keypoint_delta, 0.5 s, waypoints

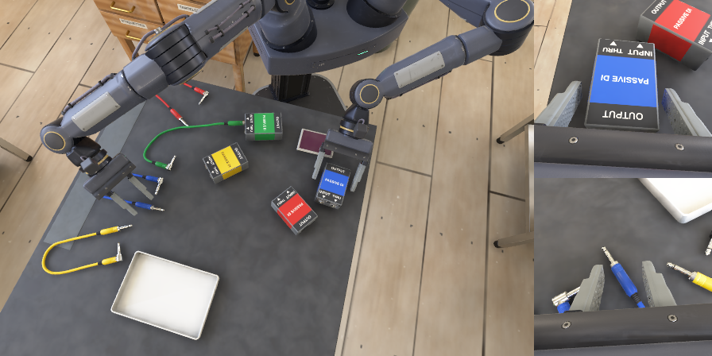R -308 740 214, 59 62 -51, -66 0 -75, 42. L 181 740 276, -27 60 -75, -94 0 33, 90. Camera 766, 1 93 35, 100 -1 0

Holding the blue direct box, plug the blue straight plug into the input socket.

R500510499474499471527499531 L500503500539501486463501512
